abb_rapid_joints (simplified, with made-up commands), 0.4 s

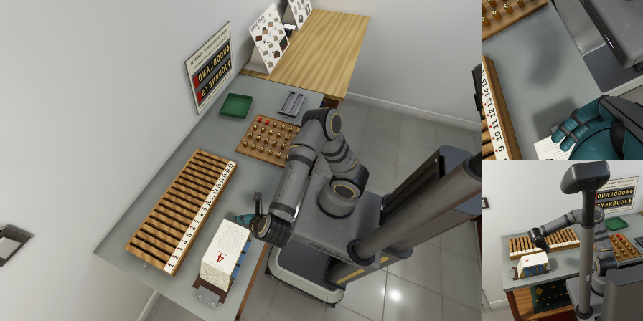R joints 7 33 87 109 119 -88 74, 344 273 198, 87 5 -48, -41 -46 -79, 20, tips 13 23 104, 18 55 105, 3 56 105. Torso joints 574. Base. Camera 196 510 887, 28 -52 -81, -90 -43 -4
MoveAbsJ [7.0,32.6,86.7,108.8,119.1,-88.3,74.4], v10, fine, tool0;
g_MoveTo 19.8;
Set_thumb [12.7,23.4,104.2];
Set_index [17.7,55.5,105.1];
Set_middle [3.5,56.1,104.9];
Set_torso [573.7];
Set_base [0.0,0.0,0.0];

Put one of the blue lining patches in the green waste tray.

MoveAbsJ [4.8,40.9,95.4,101.9,128.2,-88.0,94.4], v200, fine, tool0;
g_MoveTo 20.0;
Set_thumb [12.8,22.8,104.3];
Set_index [17.7,55.6,105.1];
Set_middle [3.5,56.3,105.0];
Set_base [0.0,-0.1,0.0];
